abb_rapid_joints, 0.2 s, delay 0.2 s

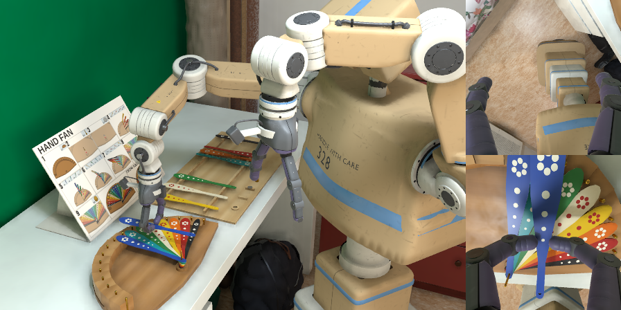R joints 99 39 -113 84 -72 7 -90, 436 -344 799, -1 0 -100, -71 -70 1, 12, tips 0 -15 130, 0 14 131. L joints 164 0 -143 84 -53 76 -107, 373 168 1166, 0 0 -100, 0 -100 0, 126, tips 0 75 146, 0 -74 147. Torso joints 437. Base. Camera 814 900 1678, -39 -80 -46, -90 44 0
T_ROB_R: MoveAbsJ [98.5,39.3,-113.0,84.1,-71.8,6.9,-89.6], vmax, fine, tool0;
T_ROB_R: g_MoveTo 11.8;
T_ROB_R: Set_thumb [0.0,-14.5,130.1];
T_ROB_R: Set_index [0.0,13.9,130.7];
T_ROB_L: MoveAbsJ [164.4,0.2,-143.5,83.9,-52.6,76.4,-106.7], vmax, fine, tool0;
T_ROB_L: g_MoveTo 126.1;
T_ROB_L: Set_thumb [0.0,74.6,146.0];
T_ROB_L: Set_index [0.0,-74.0,146.6];
Set_torso [437.1];
Set_base [0.0,0.0,0.0];

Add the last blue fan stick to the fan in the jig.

T_ROB_R: MoveAbsJ [97.5,30.5,-112.9,73.8,-71.4,9.7,-90.9], vmax, fine, tool0;
T_ROB_R: g_MoveTo 0.0;
T_ROB_R: Set_thumb [0.0,-11.6,128.4];
T_ROB_R: Set_index [0.0,9.4,128.9];
T_ROB_L: MoveAbsJ [164.7,-0.1,-143.7,83.6,-52.6,77.0,-106.9], vmax, fine, tool0;
Set_torso [436.2];
